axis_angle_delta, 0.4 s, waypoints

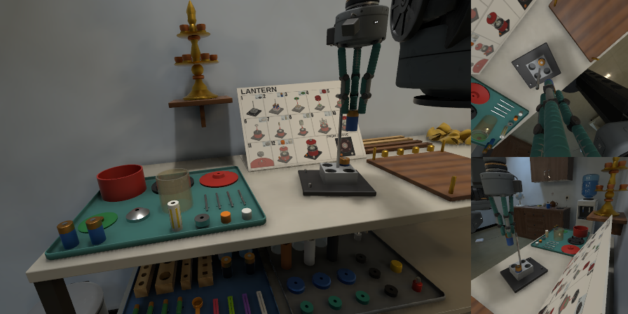R 340 -295 210, 0 1 -100, -77 -64 -1, 25. Base. Camera 254 328 286, 55 -78 -30, -83 -55 -7

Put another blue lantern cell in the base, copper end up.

position: -0.1 -0.2 -8.5; rotation: -0.64 -0.39 -0.66 0.5; gripper: 1.7
base: 0.0 0.0 0.0
